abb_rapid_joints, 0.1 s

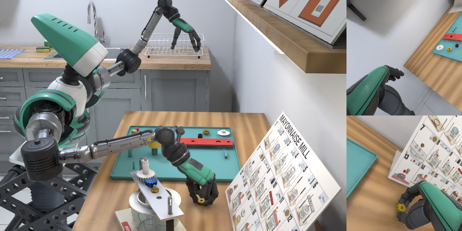R joints 105 79 -80 97 71 -66 33, 604 -440 15, 1 0 -100, 98 -22 1, 15, tips 15 31 124, 24 61 125, 6 61 125, -10 40 61, -21 39 55. L joints 118 58 -40 77 82 -112 -3, 529 395 293, 0 1 -100, -94 34 1, 96, tips 15 12 123, 21 -106 124, 4 -106 125, -13 -107 122, -28 -104 102. Torso joints 121. Base. Camera 575 -1439 640, -5 94 -35, 100 5 0
T_ROB_R: MoveAbsJ [104.8,79.3,-79.5,96.9,71.1,-65.6,33.4], vmax, fine, tool0;
T_ROB_R: g_MoveTo 15.5;
T_ROB_R: Set_thumb [15.1,30.7,124.0];
T_ROB_R: Set_index [23.8,61.1,125.3];
T_ROB_R: Set_middle [6.5,61.2,125.4];
T_ROB_R: Set_ring [-9.7,40.4,61.4];
T_ROB_R: Set_little [-20.5,39.1,55.3];
T_ROB_L: MoveAbsJ [117.6,58.4,-39.9,76.7,81.7,-111.6,-3.3], vmax, fine, tool0;
T_ROB_L: g_MoveTo 96.0;
T_ROB_L: Set_thumb [15.1,12.0,123.1];
T_ROB_L: Set_index [21.1,-105.7,124.2];
T_ROB_L: Set_middle [4.0,-106.2,125.3];
T_ROB_L: Set_ring [-12.5,-106.9,121.5];
T_ROB_L: Set_little [-28.1,-104.4,102.2];
Set_torso [120.6];
Set_base [0.0,0.0,0.0];

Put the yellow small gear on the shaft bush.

T_ROB_R: MoveAbsJ [105.8,79.1,-78.5,96.6,71.7,-67.4,32.6], vmax, fine, tool0;
T_ROB_R: g_MoveTo 0.7;
T_ROB_R: Set_thumb [15.8,41.8,120.7];
T_ROB_R: Set_index [22.7,55.3,123.8];
T_ROB_R: Set_middle [6.2,55.2,123.3];
T_ROB_R: Set_ring [-9.8,40.5,59.8];
T_ROB_R: Set_little [-20.3,39.0,54.1];
